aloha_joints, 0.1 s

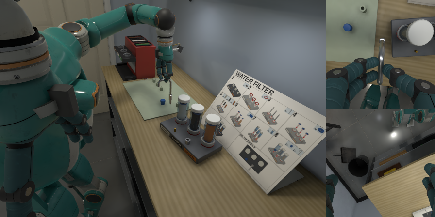R joints 101 109 -51 132 129 -104 -35, 260 -319 350, 0 0 -100, 0 100 0, 126, tips 0 -75 146, 12 74 147, -12 74 147. L joints 92 83 -63 122 -79 94 1, 394 263 231, 5 5 -100, 49 -87 -2, 4, tips 0 11 145, 12 -10 147, -12 -10 146. Torso joints 467. Base. Camera 398 -478 571, -1 83 -56, 100 4 5
[1.599, 1.440, -1.093, 2.137, -1.383, 1.640, 0.022, 0.03, 0.000, 0.011, 0.145, 0.012, -0.010, 0.147, -0.012, -0.010, 0.146, 1.770, 1.900, -0.890, 2.300, 2.250, -1.820, -0.614, 1.00, 0.000, -0.075, 0.146, 0.012, 0.074, 0.147, -0.012, 0.074, 0.147, 0.467, 0.000, 0.000, 0.000]

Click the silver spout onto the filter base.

[1.662, 1.267, -1.094, 2.122, -1.366, 1.682, 0.223, 0.00, 0.000, -0.002, 0.139, 0.012, -0.001, 0.143, -0.012, -0.002, 0.143, 1.770, 1.901, -0.890, 2.300, 2.250, -1.819, -0.615, 1.00, 0.000, -0.075, 0.146, 0.012, 0.074, 0.147, -0.012, 0.074, 0.147, 0.467, 0.000, 0.000, 0.000]
